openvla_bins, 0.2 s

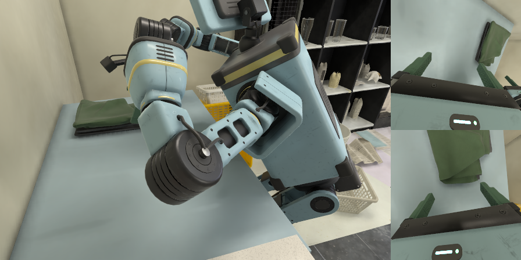R -184 -209 1055, -41 73 54, -27 -67 69, 110. L -170 -76 703, -37 60 71, -23 -80 56, 110. Base. Camera 573, 0 -86 -52

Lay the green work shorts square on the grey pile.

128 128 128 128 128 128 255 142 132 111 127 131 127 254 128 128 128
